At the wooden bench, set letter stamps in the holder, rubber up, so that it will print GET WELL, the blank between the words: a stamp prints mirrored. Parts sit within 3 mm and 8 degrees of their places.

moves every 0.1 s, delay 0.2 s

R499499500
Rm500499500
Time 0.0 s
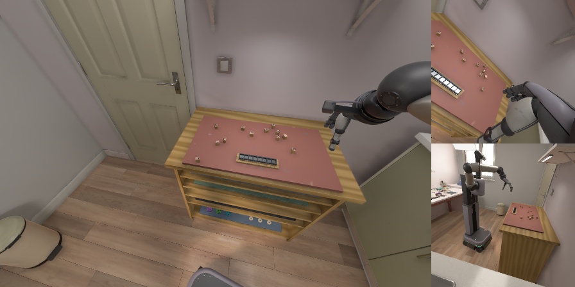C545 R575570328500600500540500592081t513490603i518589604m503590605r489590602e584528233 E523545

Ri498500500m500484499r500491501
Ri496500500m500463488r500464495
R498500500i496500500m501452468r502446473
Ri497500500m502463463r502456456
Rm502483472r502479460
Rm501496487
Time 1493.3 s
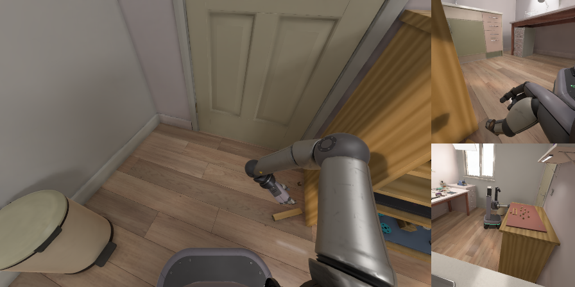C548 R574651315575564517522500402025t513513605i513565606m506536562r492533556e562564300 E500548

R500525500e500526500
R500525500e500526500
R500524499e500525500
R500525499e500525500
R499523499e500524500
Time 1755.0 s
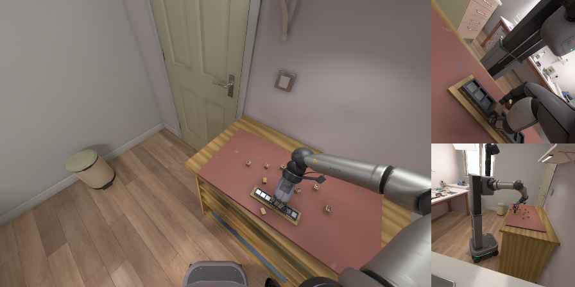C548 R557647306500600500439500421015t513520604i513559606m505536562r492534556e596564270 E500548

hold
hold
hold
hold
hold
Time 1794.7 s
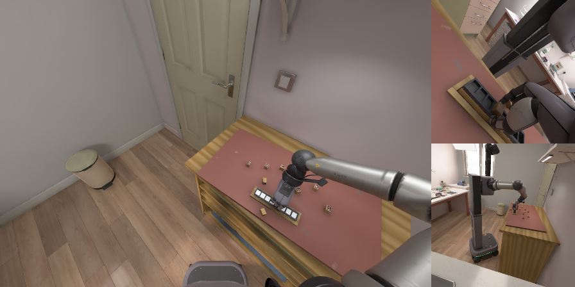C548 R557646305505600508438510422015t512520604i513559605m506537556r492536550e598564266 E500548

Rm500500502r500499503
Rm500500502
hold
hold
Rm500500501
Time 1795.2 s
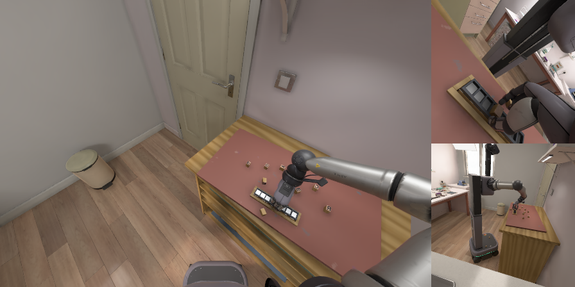C548 R557646305505600508438510422016t512519604i513559605m506537561r492534555e598564266 E500548

hold
hold
hold
hold
hold
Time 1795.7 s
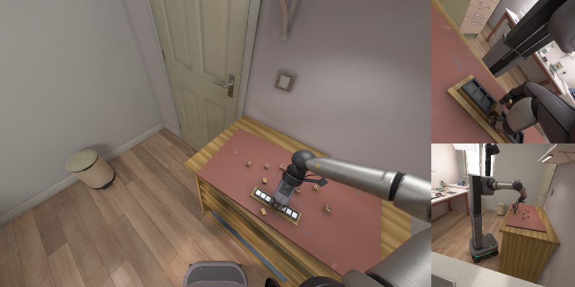C548 R557646305505600508438510422016t512519604i513559605m506537562r492534555e598564266 E500548

hold
hold
Rt500501500i500499500
R499500500499500501500t500504499i500496499
R500500501495500503500t501500500i500499500
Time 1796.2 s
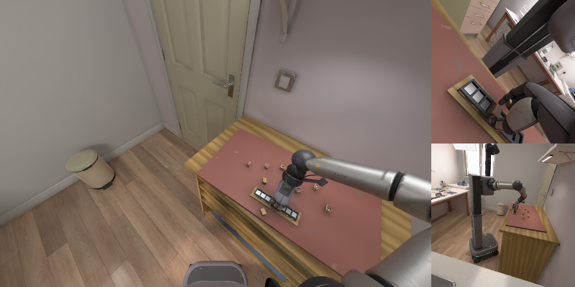C548 R557646305505600508438510422016t512519604i513559605m506537562r492534555e598564266 E500548

R501501502492500505500t500505499i500495499
R500501502493500504500t501509498i501491498m500500497r500500498
R500500501496500503500t500499500i500501500m499500500r500500501
Rt500497501m500500501r500500501
Rt499496501i499505501m500500502
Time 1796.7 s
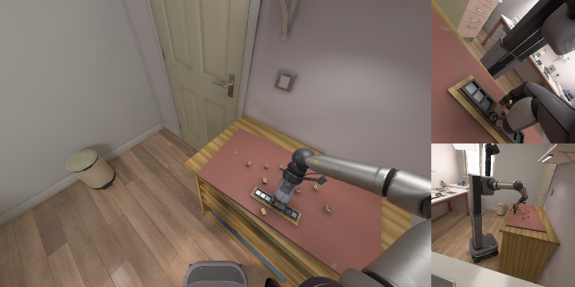C548 R557647305501600501438501422008t513524603i513554604m506537561r492534554e597565268 E500548

Ri500502501
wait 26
Rt500498500i499502499
hold
R499499500
Ri500501500
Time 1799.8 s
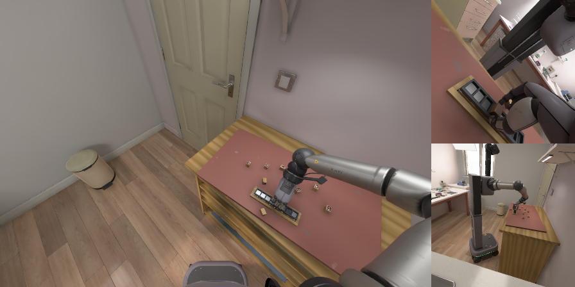C548 R558647305500600500438500421015t512520604i513559605m505537562r492534556e597565269 E500548

R499498500
R499497499
R499495499
R499492499
R499492500
R499494500
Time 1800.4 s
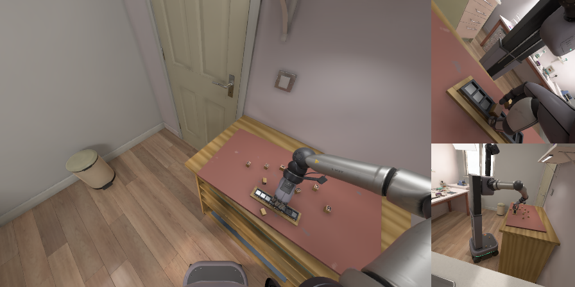C548 R558646305500600500438500422017t512519604i513560605m505537562r492534556e597565269 E500548

hold
hold
hold
Rt500496500i500504500
Rt500488500i500512500
Rt500486500i500514500
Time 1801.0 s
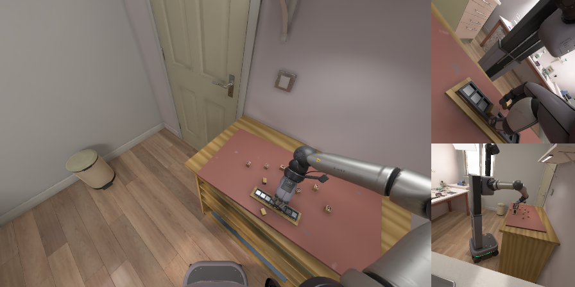C548 R558644305500600500438500421017t512519604i513560605m505537562r492534556e597564268 E500548

hold
R499497500
R499494500
R500490502500498500500
R503488506500493500500
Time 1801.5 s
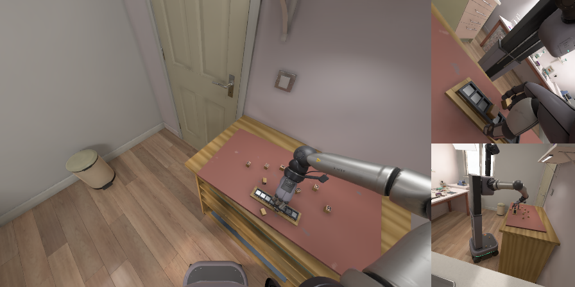C548 R558644305500600500438500421038t512505604i513574605m505537562r492534556e597564268 E500548

R510488516500483500500
R517490527500472499500
R523495538500461499500
R527500545500454499500
R529504547500451500500
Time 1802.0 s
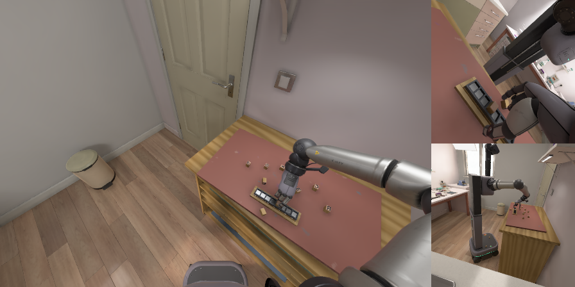C548 R561640310500600500452500412039t512504604i513575605m505537562r492534556e594562272 E500548

R528506545499452500500
R524507537500460500500
R518506528500469499500
R511504517500481499500
R505501508
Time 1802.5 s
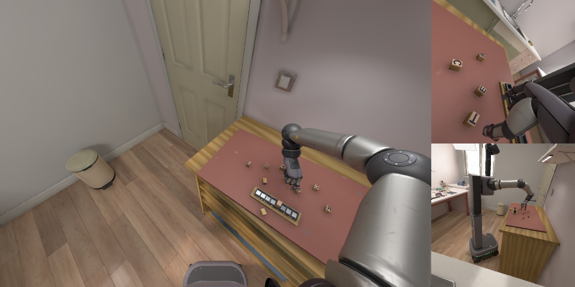C548 R573641328499600500515500401039t512504604i513575605m505537562r492534556e581563288 E500548

hold
hold
hold
R499505499501501500500t500505500i500495500
R499512500501502500500t500513500i500487500
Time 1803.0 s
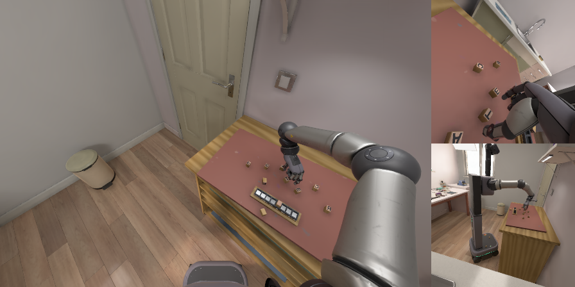C548 R576642333500600499532499405039t512504604i513575605m505537562r492534556e578564291 E500548

R499516500
R498517500501502500500t500511500i500488500
R498514500t500508500i500489500
R499511499t500508500i500495500
Rt500503500i500495500
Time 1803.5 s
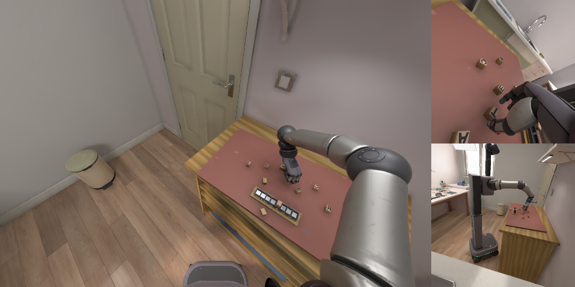C548 R575648333500600500529500404019t512517605i513560605m505537562r492534556e577567292 E500548

Rt500504500
R499500499t501502499i501495499m500500499r500500499
Rt500502500i500499500m499500500r499500500
Rt500503499i500496499r500500499
Rt501507498i501493498m500500498r500500498
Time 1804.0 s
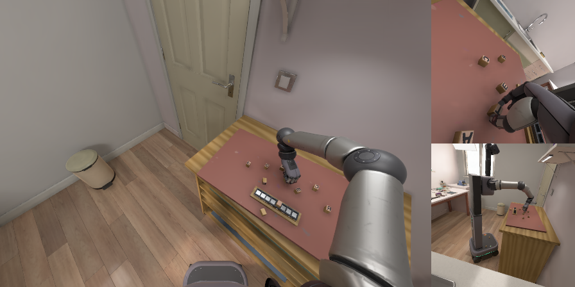C548 R576650333500600501529501404009t512523604i513554605m505537562r492534555e577568293 E500548

hold
Rm501500497r500500497
R499495499m500500497
R499488499t500506499r500500498
R498480495500503501500m500500497r500500498
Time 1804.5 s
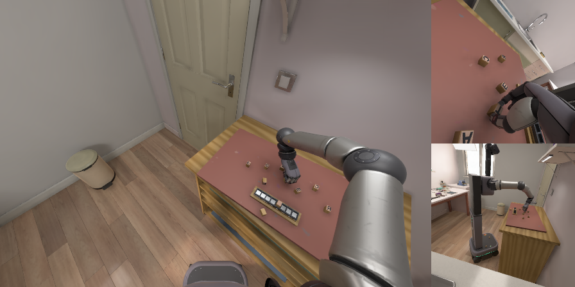C548 R575650333500600501529501404008t513524604i513553605m506537560r492534553e577568293 E500548

R495472488501509502500
R490470474503521504500m500500497r500500498
R483473457506535507500
R478481442509545508500
R474492433511552509500m500501499r500501499e559512414
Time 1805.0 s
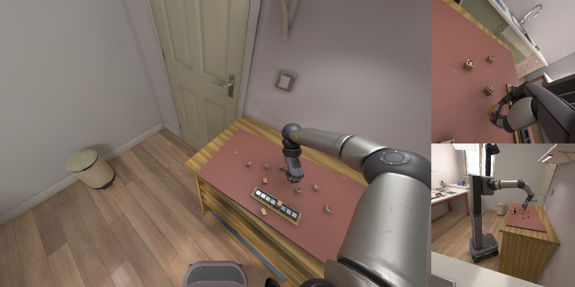C548 R574641328498600503515503401008t512524604i513553605m505537556r492534550e582563288 E500548

R473499435511550508500e551530410
R474503446510543507500
R479503463507530504500
R487502480504517503500
hold
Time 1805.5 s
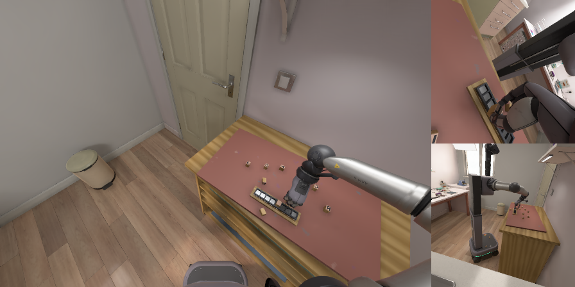C548 R564639304495597522450517415008t512524604i513553605m505538554r492535549e602568256 E500548

hold
hold
R499499500499500500500
hold
hold
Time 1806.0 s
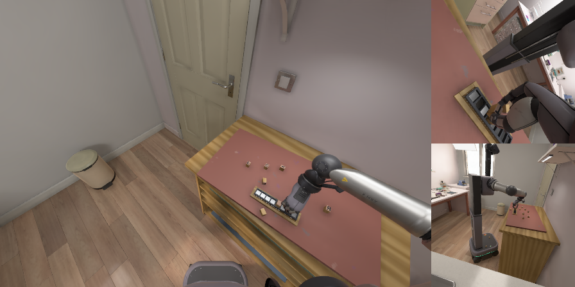C548 R562639301496597525441518421008t512524604i513553605m505538554r492535549e605575246 E500548

R499505499501501500500
R499509499502502501500
R499512499
R499511500
R499508500
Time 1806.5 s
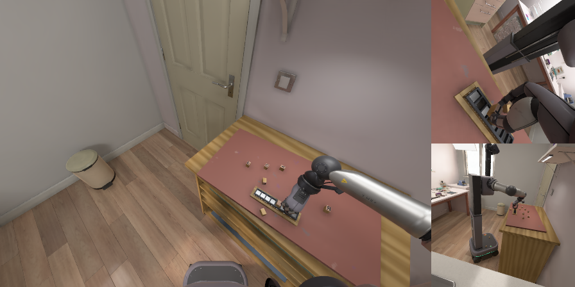C548 R562641301496597525440518422008t512524604i513553605m505538554r492535549e605575246 E500548

R499506500
hold
hold
hold
hold
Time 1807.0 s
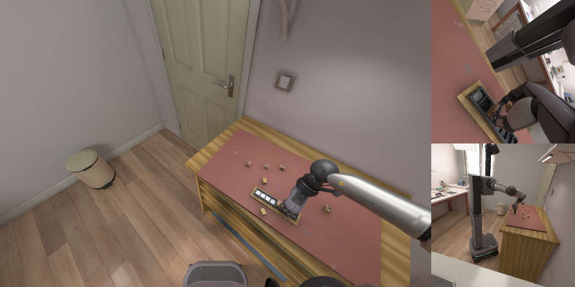C548 R562644301496597526440518422008t512524604i513553605m505538554r492535549e605575247 E500548

hold
R499499499
R498500499499500499500
R498500499498501497500t502506499r500501499
R497501500497501495500
R497501501497501493500
R496501501497501492500
R496501501497502492500
R496501501498502493500
